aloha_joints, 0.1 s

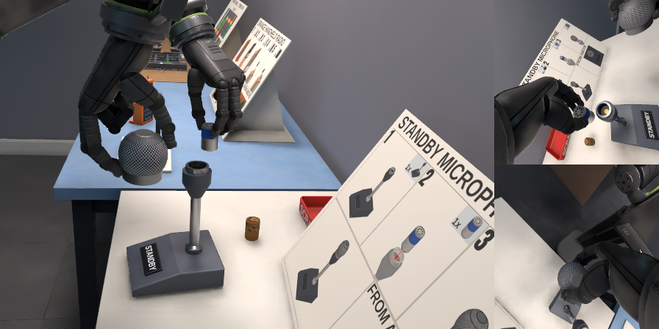R joints 153 29 -136 110 147 -81 -137, 406 -148 253, 44 4 -90, -89 -9 -44, 45, tips 12 10 104, 20 68 106, 6 68 106, -8 36 47, -18 35 42. L joints 122 34 -107 108 99 -51 29, 494 17 225, 0 0 -100, -68 73 0, 17, tips 12 -23 104, 20 -53 105, 5 -53 105, -9 -36 47, -18 -35 43. Torso joints 622. Base. Camera 427 -625 448, 17 90 -40, 98 -15 8
[2.128, 0.591, -1.860, 1.879, 1.722, -0.888, 0.498, 0.21, 0.012, -0.023, 0.104, 0.020, -0.053, 0.105, 0.005, -0.053, 0.105, -0.009, -0.036, 0.047, -0.018, -0.035, 0.043, 2.671, 0.502, -2.381, 1.920, 2.563, -1.408, -2.399, 0.56, 0.012, 0.010, 0.104, 0.020, 0.068, 0.106, 0.006, 0.068, 0.106, -0.008, 0.036, 0.047, -0.018, 0.035, 0.042, 0.622, 0.000, 0.000, 0.000]

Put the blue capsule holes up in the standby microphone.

[2.124, 0.558, -1.848, 1.913, 1.717, -0.870, 0.520, 0.03, 0.013, -0.040, 0.099, 0.019, -0.044, 0.103, 0.004, -0.045, 0.102, -0.009, -0.036, 0.047, -0.018, -0.035, 0.043, 2.670, 0.502, -2.381, 1.919, 2.563, -1.407, -2.399, 0.37, 0.013, 0.021, 0.103, 0.019, 0.063, 0.105, 0.006, 0.063, 0.105, -0.008, 0.036, 0.046, -0.018, 0.035, 0.042, 0.622, 0.000, 0.000, 0.000]
